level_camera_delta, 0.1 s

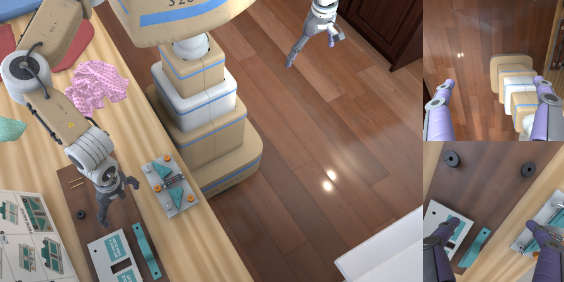R -255 987 377, 0 100 0, 54 -1 84, 111, tips 0 -64 146, 0 63 147. L 268 805 752, 0 100 0, -87 0 -50, 126, tips 0 75 146, 0 -74 147. Base. Camera 1778, -1 86 50, 100 1 0

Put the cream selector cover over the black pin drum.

R501502498500500500501i500500500 L502502497500500500500 B525499500
